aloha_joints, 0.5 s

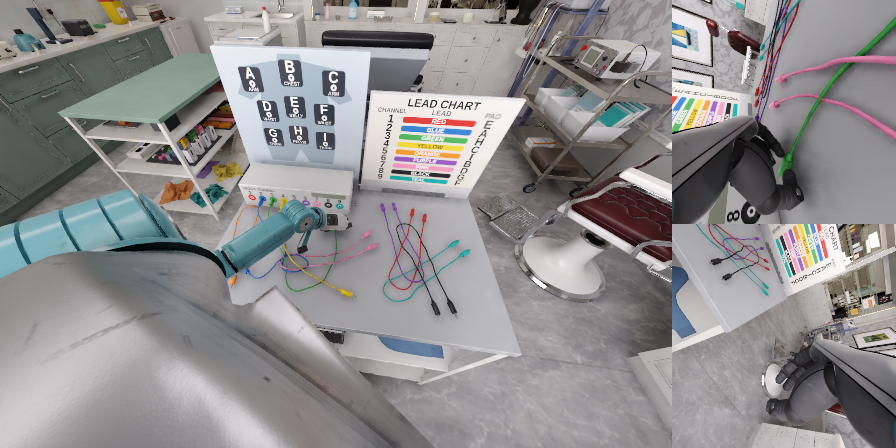R joints 99 83 -114 133 35 -50 29, 429 -339 178, 24 -34 -91, 82 57 0, 24, tips 15 27 124, 21 66 125, 4 66 125. L joints -3 30 2 102 30 -45 -46, 464 392 3, 34 42 -84, -78 63 0, 13, tips 18 -27 106, 17 -67 108, 7 -44 74. Torso joints 350. Base. Head 43 50. Camera 110 53 601, 47 44 -76, 68 -73 0
[-0.051, 0.531, 0.028, 1.773, 0.515, -0.781, -0.794, 0.13, 0.018, -0.027, 0.106, 0.017, -0.067, 0.108, 0.007, -0.044, 0.074, 1.731, 1.443, -1.996, 2.323, 0.607, -0.865, 0.512, 0.25, 0.015, 0.027, 0.124, 0.021, 0.066, 0.125, 0.004, 0.066, 0.125, 0.350, 0.000, 0.000, 0.000, 0.752, 0.871]

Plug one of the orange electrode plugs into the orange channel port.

[-0.049, 0.528, 0.022, 1.756, 0.517, -0.765, -0.800, 0.05, 0.018, -0.032, 0.106, 0.018, -0.061, 0.108, 0.007, -0.044, 0.074, 1.732, 1.442, -1.996, 2.324, 0.607, -0.867, 0.513, 0.25, 0.015, 0.027, 0.124, 0.021, 0.066, 0.125, 0.004, 0.067, 0.125, 0.350, 0.000, 0.000, 0.000, 0.752, 0.871]
